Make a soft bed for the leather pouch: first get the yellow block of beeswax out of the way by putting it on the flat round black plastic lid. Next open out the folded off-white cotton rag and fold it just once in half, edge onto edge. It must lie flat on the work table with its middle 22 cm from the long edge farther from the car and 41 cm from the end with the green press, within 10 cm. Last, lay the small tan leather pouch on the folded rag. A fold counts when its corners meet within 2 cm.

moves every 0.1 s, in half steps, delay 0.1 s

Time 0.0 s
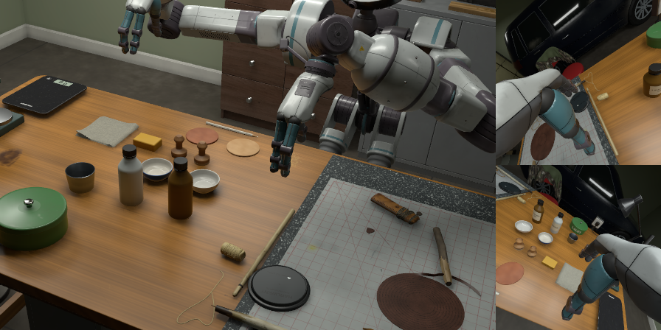C533 R438668666500600500459500409119t521486652i530630654m506630655e443691773 L534676538500600501540499592119t522514652i530370654m506370654e650668570

hold
Ri499500500m500498500
Ri497500500m500476498
Ri494500500m501446482
Ri493500499m502433454
Rm502452448
Rm502479463
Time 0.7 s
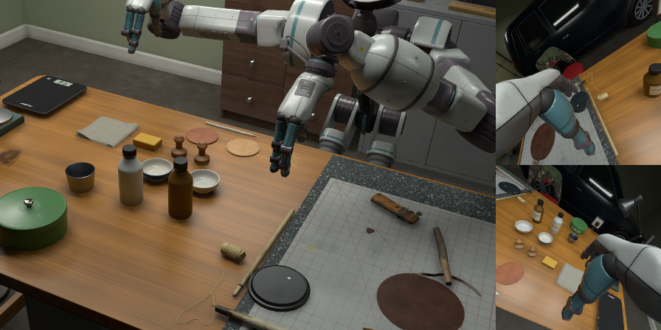C533 R438668666500600500459500409089t521486652i523627654m507565623e443691773 L534676538500600501540499592119t522514652i530370654m506370654e650668570

hold
Rm501498492
Ri499499500m500500494
R494502497t500503501i499496500 L491500509t500497501i500503501m500504500
R483504494500502500500t500507501i500493500 L474502525t500493501i500507501m500507500
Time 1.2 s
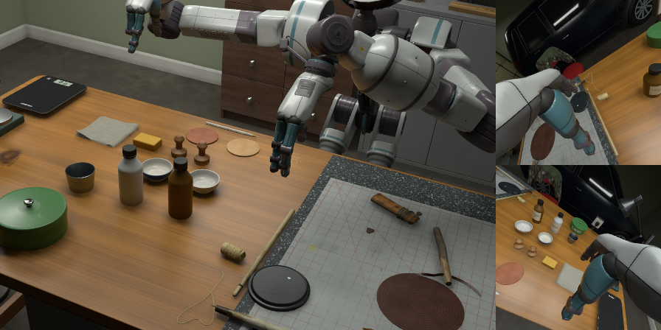C533 R438668666500600500459500409082t521486652i522623655m509554594e443691773 L534676538500600501540499592119t522514652i530370654m506370654e650668570

R475506491500504500500t500510501i500493499 L452502545t500490501i500510501m500510500
R473508491500504500500t500511501i500493499 L436504561t500489500i500510500m500511500
R467510487500504500500t500510500i500493499 L425504570t500490500i500510500m500511500e432488507
R460512484500506500500t500510500i500492500 L419504575t500490500i500510500m500511500e425486510
R456512483498506500500t500511500i500490500 L418502577t500489500i500510500m500511500e423486514
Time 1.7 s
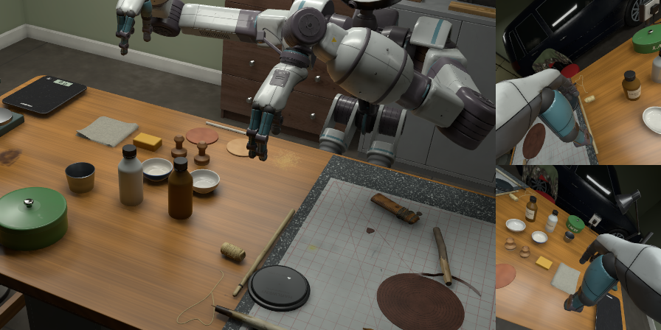C533 R431670663500600501456501410061t522501653i522610655m508555593e443690773 L520677552500600501540499592092t522498653i530386655m506386654e639667571

R454512481498506500500t500511500i500489500 L418504579t500494500i500509500m500505500e421492516
R452512479498506502500t500511500i500489500e500490502 L418500579t500495500i500504500m500505500e430464521
R452518481500508500500t500510500i500489500e498484500 L420512579t499500500i500499500m500501500e440440524
R450512479498508502500t500510500i500495500 L420500577t500493500i500503500m500503500e443430530
R450516479500506500500t500509500i501495500 L422504579500502500500t500499500i500501500e431462531
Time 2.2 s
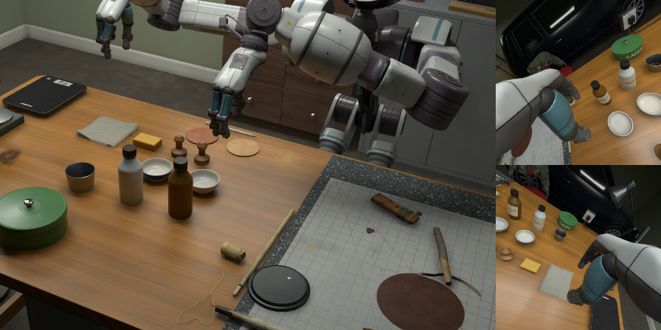C533 R418674658501600501451501413036t522517653i522594655m508555593e443685773 L498678573501600500540499592075t521490653i530394655m506394654e619659576

R450512479498506502500t500502500i501495500 L418502577t500497500e421480534
R448516479498508500500t501510498i502484497m500500497 L417508575t500490500i500506500m500505500e419492537
R447514477498508500500t500501500i500499500m500499500 L417504575t499500500i500501500m500501500e420492541
R449516477500508500500t500502500i499500500m500500501 L420504579t500502500e427470548
R450514479498506502500i498507502 L420506581i500497500e434438559
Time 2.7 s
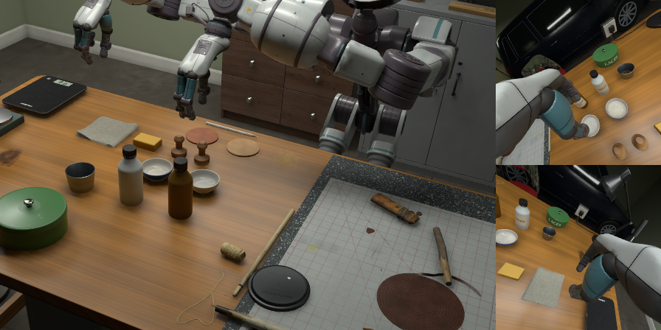C533 R405677652501600501445501416023t522526653i523585654m508554592e442676773 L477679593501600501541499591064t521483653i530399655m506398655e598652586

R450514481498506502500i499503500 L420506579e437416571
R452514481498506502500 L424516576e439442567
R454514481498508500500i500501500 L427534574e438482557
R456512481498508500500 L436558565500502502500e438518543
R458514480500506500500 L445574554e445534532
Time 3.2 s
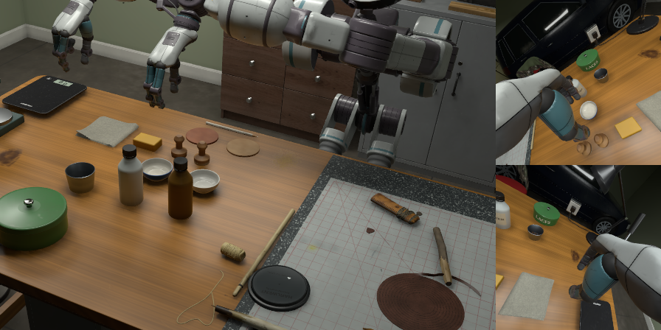C533 R392681648501600500440501420026t522526653i522590655m508555593e443665771 L457684613501600500541499591070t521487653i530397655m506397654e580639603

R464510484500504502500 L458586543e458542521
R472506487498504502500 L474588535e469542511
R479506490 L486576524e480548500
R481504490498502500500 L492556515e485548495
R485504494500502500500 L495534507e492532497
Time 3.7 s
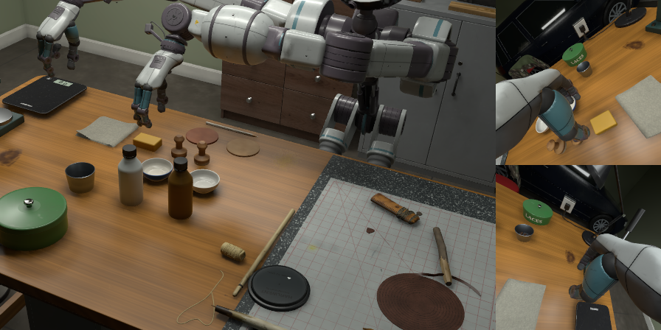C533 R384683644500600500438500422026t522526653i522590655m508555593e443657767 L449705623500600500541500591070t521487653i530397655m506397654e570649608

Le500510498
hold
hold
L500504502
R500502500 L495518509
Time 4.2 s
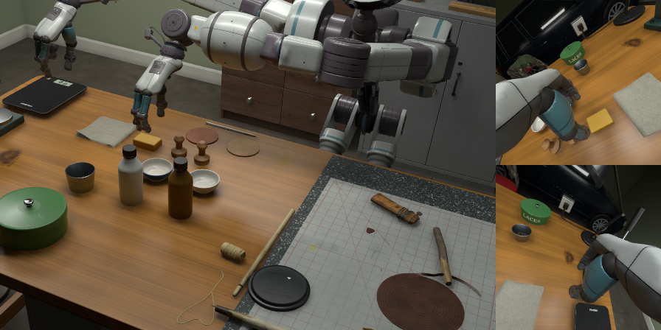C533 R383683644500600500437500422026t522526653i522590655m508555593e443655766 L449707623500600500541500591070t521487653i530397655m506397654e569653608

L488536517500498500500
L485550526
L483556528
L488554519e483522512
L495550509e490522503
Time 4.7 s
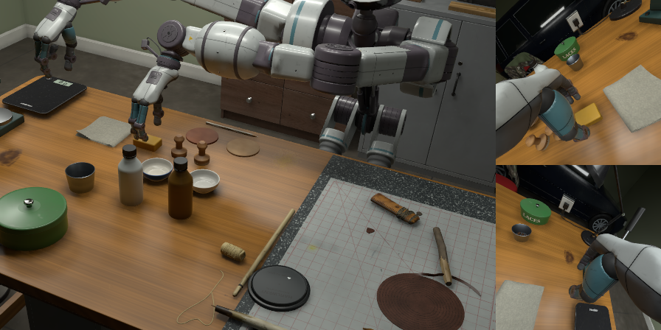C533 R382683644500600500437500422026t522526653i522590655m508555593e443656766 L445719628500600500540500592070t521487653i530397655m506397654e565659610

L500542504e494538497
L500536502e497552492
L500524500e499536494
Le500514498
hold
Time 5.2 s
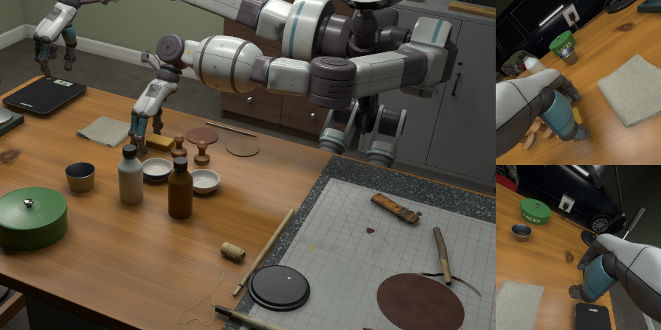C533 R382684643500600500437500422026t522526653i522590655m508555593e443656766 L445727629500600500540500592070t521487653i530397655m506397654e563667610

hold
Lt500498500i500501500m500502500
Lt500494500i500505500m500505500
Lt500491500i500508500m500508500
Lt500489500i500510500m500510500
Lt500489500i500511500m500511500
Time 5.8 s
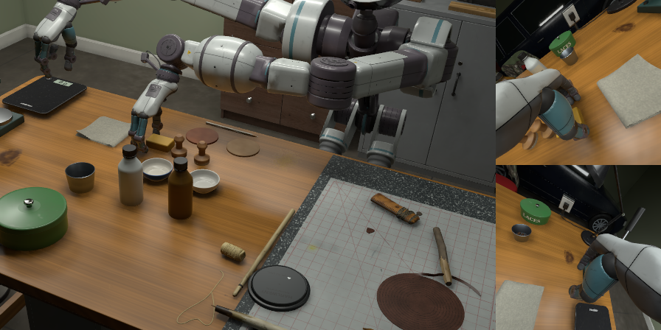C533 R382684643500600500437500422026t522526653i522590655m508555593e443656766 L445727629500600500540500592060t521482653i530401655m506402655e563668610

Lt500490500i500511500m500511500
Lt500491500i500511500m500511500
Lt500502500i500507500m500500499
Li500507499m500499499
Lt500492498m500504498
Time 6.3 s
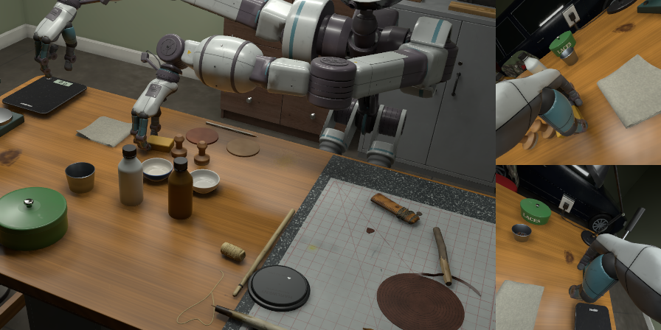C533 R383683643500600500437500422026t522526653i522590655m508555593e443656766 L445727629500600500540500591037t522473654i530418655m506413655e563668610

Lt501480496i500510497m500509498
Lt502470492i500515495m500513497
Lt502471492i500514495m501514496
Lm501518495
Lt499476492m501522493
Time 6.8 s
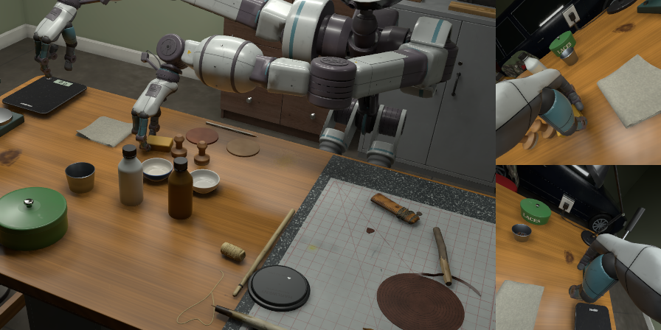C533 R383683644500600500437500422026t522526653i522590655m508555593e443656766 L445727629500600500540500591024t524465652i530433650m505409656e563668610

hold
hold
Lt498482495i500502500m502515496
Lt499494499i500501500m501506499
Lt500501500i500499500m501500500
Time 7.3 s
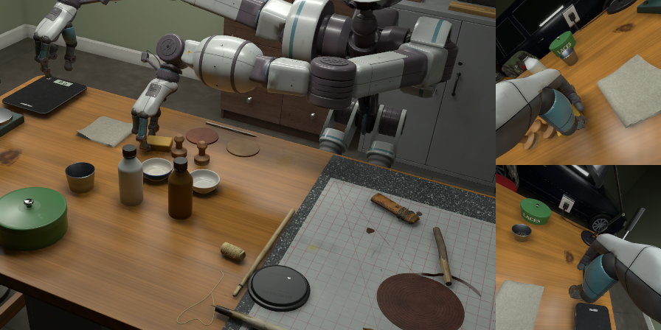C533 R383683644500600500437500422026t522526653i522590655m508555593e443656766 L445727629500600500540500591022t524465652i530435650m504409656e563668610

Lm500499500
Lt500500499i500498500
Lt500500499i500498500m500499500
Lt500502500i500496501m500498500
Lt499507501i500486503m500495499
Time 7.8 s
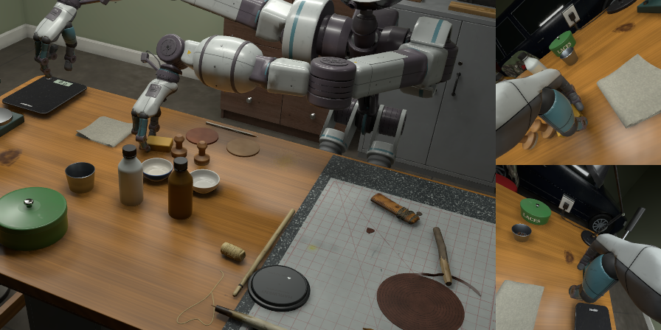C533 R382683643500600500437500422026t522526653i522590655m508555593e443656766 L445727629500600500540500592027t524467652i530433650m504407656e563668610

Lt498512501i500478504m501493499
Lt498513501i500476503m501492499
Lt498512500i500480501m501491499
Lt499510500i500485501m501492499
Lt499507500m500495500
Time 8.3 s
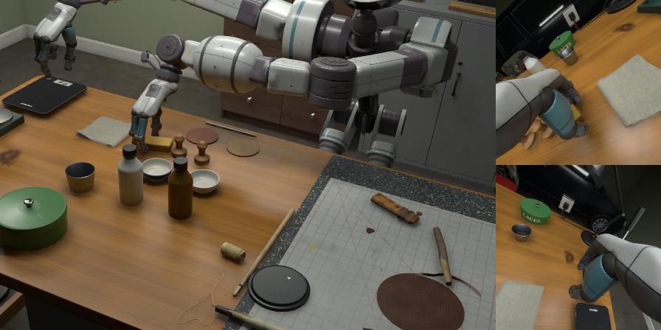C533 R382683643500600500437500422026t522526653i522590655m508555593e443656766 L445727629500600500540500592059t522481653i530406654m505397655e563668610

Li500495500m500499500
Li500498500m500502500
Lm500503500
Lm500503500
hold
